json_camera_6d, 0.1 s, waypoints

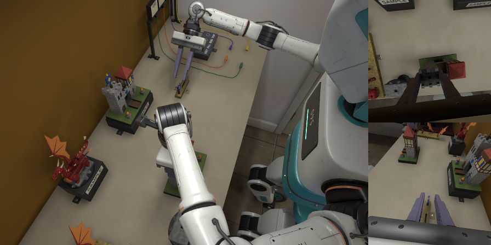R -18 -190 1029, -25 94 22, -94 -30 19, 29. L -28 130 762, 0 54 84, 30 -81 51, 50. Base. Camera 1715, 0 -54 -84
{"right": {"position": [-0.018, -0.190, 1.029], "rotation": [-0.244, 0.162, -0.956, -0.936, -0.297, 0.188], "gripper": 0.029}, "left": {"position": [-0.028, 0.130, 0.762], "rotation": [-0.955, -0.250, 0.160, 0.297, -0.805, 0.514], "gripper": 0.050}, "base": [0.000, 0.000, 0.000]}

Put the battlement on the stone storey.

{"right": {"position": [-0.017, -0.191, 1.029], "rotation": [-0.240, 0.166, -0.957, -0.936, -0.301, 0.182], "gripper": 0.029}, "left": {"position": [-0.024, 0.133, 0.765], "rotation": [-0.954, -0.248, 0.165, 0.298, -0.805, 0.513], "gripper": 0.040}, "base": [0.000, 0.000, 0.000]}
